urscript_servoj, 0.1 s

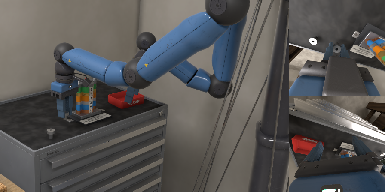R joints -3 -5 128 0 -111 3, 414 -199 98, 19 1 -98, 0 100 1, 94. L joints -23 41 56 0 -96 4, 617 -12 67, 0 0 -100, -33 -95 1, 26. Torso joints 839. Base. Camera 46 1407 705, 18 -92 -35, -97 -22 6
servoj([-0.0473, -0.0934, 2.2275, 0.0016, -1.9405, 0.0475]) # right
rq_move(0) # right
servoj([-0.3992, 0.7075, 0.9747, 0.0055, -1.6842, 0.0672]) # left
rq_move(183) # left
set_torso([0.839])
set_base([0.000, 0.000, 0.0000])

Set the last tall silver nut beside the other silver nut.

servoj([-0.0455, -0.0940, 2.2279, 0.0023, -1.9402, 0.0461]) # right
servoj([-0.3919, 0.7122, 0.8845, -0.0034, -1.5991, 0.0057]) # left
rq_move(212) # left
set_base([0.000, 0.000, -0.0002])
